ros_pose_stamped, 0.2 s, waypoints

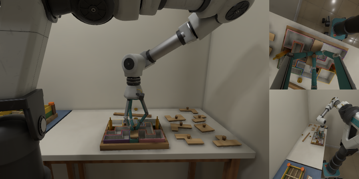R 190 -357 67, -1 0 -100, 43 90 0, 8, tips 0 -10 199, 9 6 199, -10 6 199. Base. Camera -336 -196 382, 93 -29 -24, -30 -95 -1
pose: {position: {x: 0.1900, y: -0.3572, z: 0.0670}, orientation: {x: -0.223, y: -0.975, z: -0.001, w: 0.005}}
gripper: {position: 0.0085}
thumb: {thumb_x: 0.0000, thumb_y: -0.0099, thumb_z: 0.1986}
index: {index_x: 0.0087, index_y: 0.0055, index_z: 0.1986}
middle: {middle_x: -0.0102, middle_y: 0.0058, middle_z: 0.1987}
base: {forward: 0.0000, left: 0.0000, turn_left: 0.000}

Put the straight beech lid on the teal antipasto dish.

pose: {position: {x: 0.1898, y: -0.3567, z: 0.0600}, orientation: {x: -0.220, y: -0.976, z: -0.002, w: 0.005}}
gripper: {position: 0.0047}
thumb: {thumb_x: 0.0000, thumb_y: 0.0041, thumb_z: 0.1935}
index: {index_x: -0.0102, index_y: -0.0046, index_z: 0.1906}
middle: {middle_x: 0.0097, middle_y: -0.0055, middle_z: 0.1896}
base: {forward: 0.0000, left: -0.0001, turn_left: 0.000}
